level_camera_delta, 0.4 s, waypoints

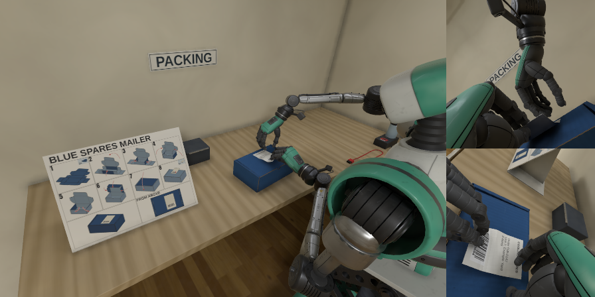R 228 543 921, 8 100 2, -95 8 -32, 31, tips 15 24 124, 21 70 126, 4 70 126, -12 71 122, -27 72 109. L 244 541 834, -55 50 67, 31 87 -38, 0, tips 15 -40 124, 21 -51 126, 4 -51 125, -12 -46 121, -28 -49 109. Base. Camera 1456, 2 52 85, 100 -3 0

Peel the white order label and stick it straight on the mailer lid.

R487522488500500501501t500500501i500500500m500500500l500500500 L500500500t502488496i499508497m500504498r500500500l500500500 B500500500
